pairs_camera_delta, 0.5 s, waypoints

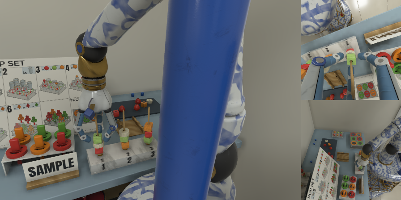R -153 101 589, -5 91 41, -91 -21 36, 39, tips 0 -29 147, 24 14 147, -22 13 146. Base. Camera 438, 5 -92 -40

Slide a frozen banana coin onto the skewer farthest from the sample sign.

position x=+1 y=-17 z=-7 grip=+6 thumb thumb_x=+0 thumb_y=-2 thumb_z=+0 index index_x=+2 index_y=+1 index_z=+0 middle middle_x=-4 middle_y=+2 middle_z=+1
